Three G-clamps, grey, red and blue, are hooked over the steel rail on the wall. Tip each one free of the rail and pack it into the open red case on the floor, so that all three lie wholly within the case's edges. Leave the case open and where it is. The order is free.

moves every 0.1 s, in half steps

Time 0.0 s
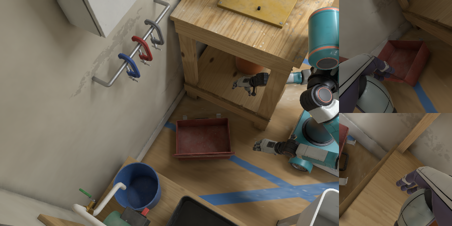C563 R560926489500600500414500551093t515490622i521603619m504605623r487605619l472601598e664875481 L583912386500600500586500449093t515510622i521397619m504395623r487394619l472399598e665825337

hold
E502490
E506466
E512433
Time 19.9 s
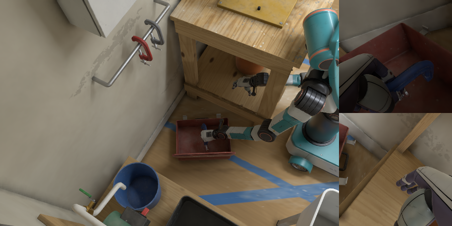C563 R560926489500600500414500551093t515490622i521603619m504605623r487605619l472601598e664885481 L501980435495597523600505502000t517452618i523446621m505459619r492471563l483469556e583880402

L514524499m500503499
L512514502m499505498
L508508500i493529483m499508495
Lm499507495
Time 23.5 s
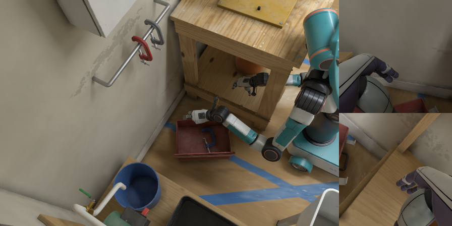C563 R560926489500600500414500551093t515490622i521603619m504605623r487605619l472601598e664885481 L486893437483588544598512515068t515494622i524411623m506411623r491469578l482468570e584875373

L478396493518492505500
L478396493520492505500e470488501
L478398493520490507500e470488503
L478398491522490507500
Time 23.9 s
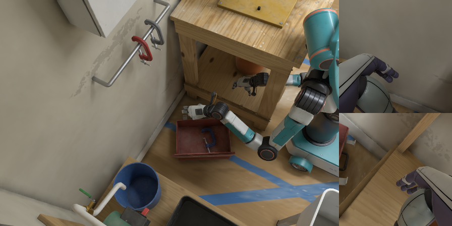C563 R560926489500600500414500551093t515490622i521603619m504605623r487605619l472601598e664885481 L481870436476580555596513523068t515494622i524411623m506411623r491469578l482468570e578873373

L478396489522490509500
L478396489522488509500
L478398491524488507500
L478398491524488507500
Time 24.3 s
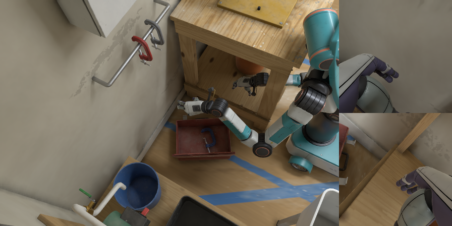C563 R560926489500600500414500551093t515490622i521603619m504605623r487605619l472601598e664885481 L476846434466567566593514534068t515494622i524411623m506411623r491469578l482468570e570870378

L478398491524490509500
L476398489524490509500
L476398489524488509500
L478398491524488509500
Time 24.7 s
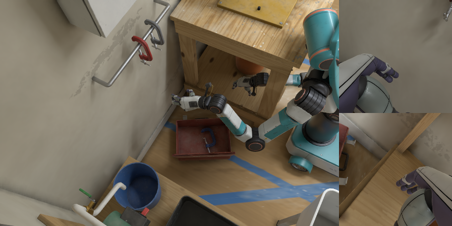C563 R560926489500600500414500551093t515490622i521603619m504605623r487605619l472601598e664885481 L470823432456551574589513544068t515494622i524411623m506411623r491469578l482468570e561866384

L478398491524488507500e453466528
L478398491524488507500
L478398491524488509500
L478398493524488509500
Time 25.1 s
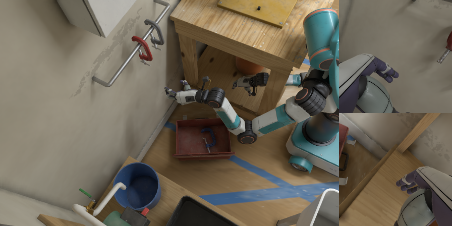C563 R560926489500600500414500551093t515490622i521603619m504605623r487605619l472601598e664885481 L464799430447534577584508554068t515494622i524411623m506411623r491469578l482468570e550857392

L478398491524490509500
L478400491522490509500
L480406493522488507500
L484418495520490507500
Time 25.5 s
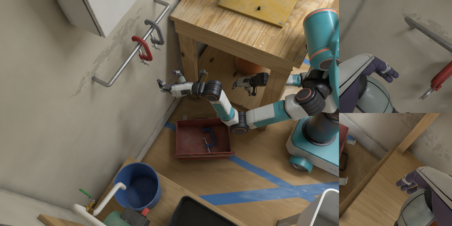C563 R560926489500600500414500551093t515490622i521603619m504605623r487605619l472601598e664885481 L459777428439517577579503562068t515494622i524411623m506411623r491469578l482468570e541846400

L486438495514492505500
L490458496510496504500e484474509
L496474498506498504500
L498488498
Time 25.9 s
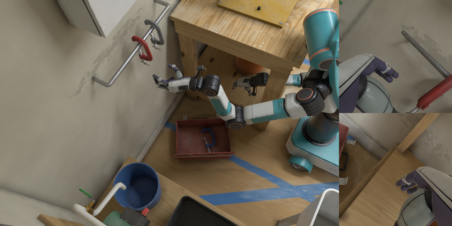C563 R560926489500600500414500551093t515490622i521603619m504605623r487605619l472601598e664885481 L456767427436508576576500565068t515494622i524411623m506411623r491469578l482468570e537840403

hold
hold
L502500500
L496494508t500498500i500505500m500503500
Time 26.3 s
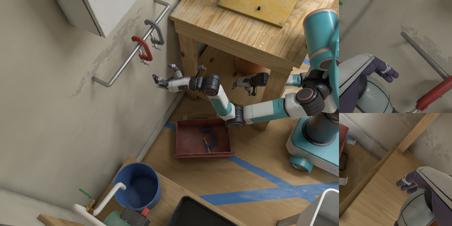C563 R560926489500600500414500551093t515490622i521603619m504605623r487605619l472601598e664885481 L456766428435508576576500565068t515494622i524411623m506411623r491469578l482468570e537840403

L485484523t500497500i500506500m500505500
L474476541500500498500t500497500i500506500m500505500
L462470555t500497500i500506500m500505500
L454470564t500497500i500506500m500505500
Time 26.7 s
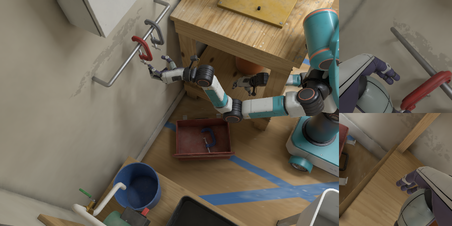C563 R560926489500600500414500551093t515490622i521603619m504605623r487605619l472601598e664885481 L449761438436509576576499565057t515490622i524420623m506417623r491469578l482468570e534833409

L452478562t500497500i500506500m500505500
L458488552500498500500t500496500i500505500m500505500
L469494537t500496500i500505500m500505500
L483496521t500496500i500504500m500505500
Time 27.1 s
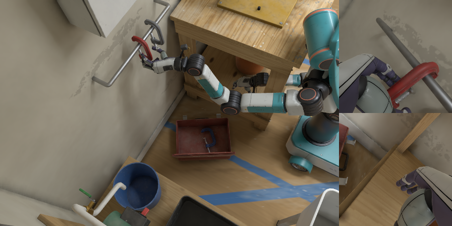C563 R560926489500600500414500551093t515490622i521603619m504605623r487605619l472601598e664885481 L441758448435509576576499565046t515486622i524427623m506424623r491469578l482468570e533825417

Lt500496499i500504500m500504500
L500500500t500496499i500504500m500504500
L500500498t500496500i500504500m500504500
Lt500496500i500504500m500504500
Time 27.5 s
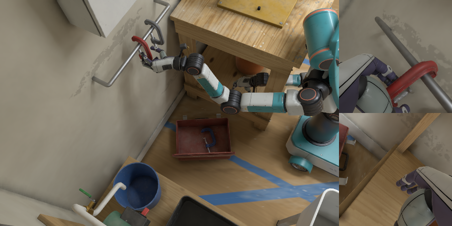C563 R560926489500600500414500551093t515490622i521603619m504605623r487605619l472601598e664885481 L440758449435509576576499565036t515481622i524432623m506429623r491469578l482468570e533825417

Lt500496500i500504500m500504500
Lt500495500i500504500m500504500
Lt500496500i500504500m500504500
Lt500496500i500505499m500504500
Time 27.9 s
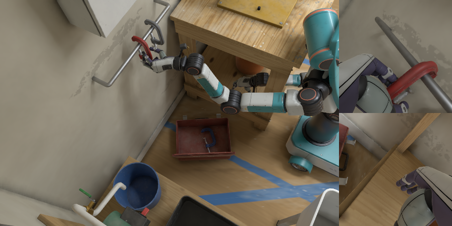C563 R560926489500600500414500551093t515490622i521603619m504605623r487605619l472601598e664885481 L440758448435509576576499565025t516476622i524437623m506434623r491469578l482468570e533825417

Lt499495500i500505499m500504500
Lm500504500
Lt500495500i500501500m500504500
Lt500495500m500504500
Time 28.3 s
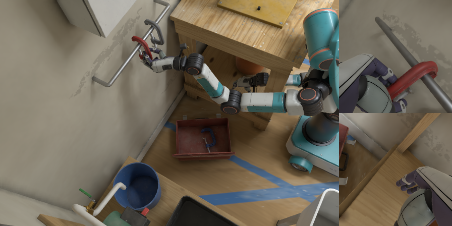C563 R560926489500600500414500551093t515490622i521603619m504605623r487605619l472601598e664885481 L440758448435509576576499565016t515470622i524441622m506439623r491469578l482468570e533825417

Lt500495500m500504500
Lt500495500i500501500m500504500
Lt500495500m500504500
Lt500495500i500502500m500504500
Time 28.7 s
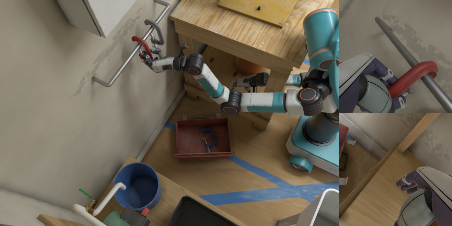C563 R560926489500600500414500551093t515490622i521603619m504605623r487605619l472601598e664885481 L440758448435509576576499565006t515464622i524441622m506444623r491469578l482468570e533825417

Lt500496500i500504499m500504500
Lt500496500i500505499m500504500
Lt500496500
Lt500498500i500499500
